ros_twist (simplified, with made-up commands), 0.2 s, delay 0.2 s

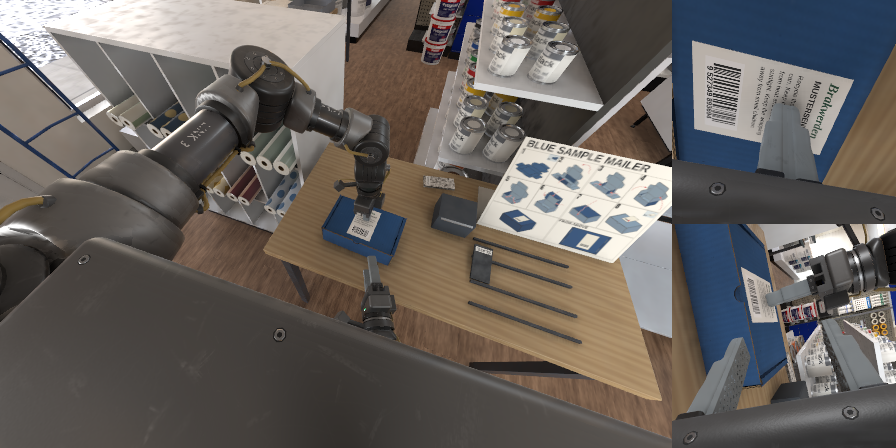R 341 5 139, 93 34 -13, 14 -1 99, 60. L 526 53 92, -1 -8 -100, 99 -11 0, 0. Base. Camera 114 22 689, 50 17 -85, 31 -95 0

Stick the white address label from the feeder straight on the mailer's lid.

right_twist: {linear: {x: 0.000, y: -0.001, z: 0.002}, angular: {x: 0.00, y: 0.00, z: 0.00}}
right_gripper: {position: 0.060}
left_twist: {linear: {x: -0.010, y: 0.004, z: 0.069}, angular: {x: 0.00, y: 0.00, z: 0.00}}
left_gripper: {position: 0.000}
cmd_vel: {linear: {x: 0.000, y: 0.000}, angular: {z: 0.00}}
